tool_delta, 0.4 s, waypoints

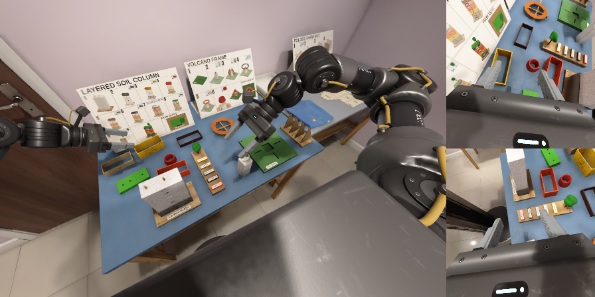R 39 367 301, -62 71 -34, -48 -1 88, 74. L -372 431 383, 61 63 48, 63 -2 -77, 74. Base. Head -25 52. Camera 595, 0 79 62, 100 0 0

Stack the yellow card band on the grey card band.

R500500500500500500500 L432446562501488503500 B500500500
